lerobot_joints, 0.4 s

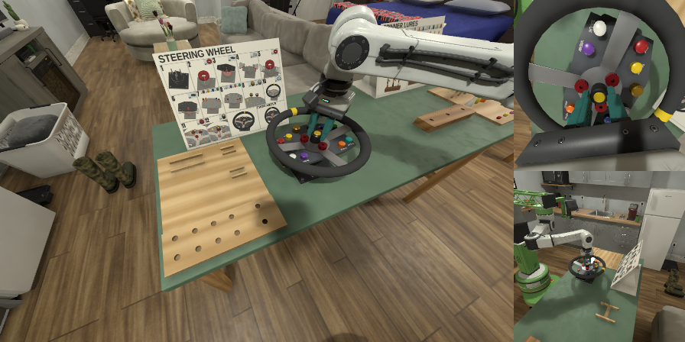R joints 66 91 -86 115 92 -93 108, 808 -147 124, 0 0 -100, 87 50 0, 30. Torso joints 378. Base. Camera 512 166 437, 58 -24 -78, -39 -92 0
{"j1.pos": 66.3, "j2.pos": 90.6, "j3.pos": -86.3, "j4.pos": 114.8, "j5.pos": 92.0, "j6.pos": -93.1, "j7.pos": 108.4, "grip.pos": 32, "t1.pos": 377.9, "forward.pos": 0.0, "left.pos": 0.0, "turn_left.pos": 0.0}

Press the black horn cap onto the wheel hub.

{"j1.pos": 66.2, "j2.pos": 89.7, "j3.pos": -87.3, "j4.pos": 114.7, "j5.pos": 90.8, "j6.pos": -92.6, "j7.pos": 108.4, "grip.pos": 22, "t1.pos": 377.7, "forward.pos": 0.0, "left.pos": 0.1, "turn_left.pos": 0.0}
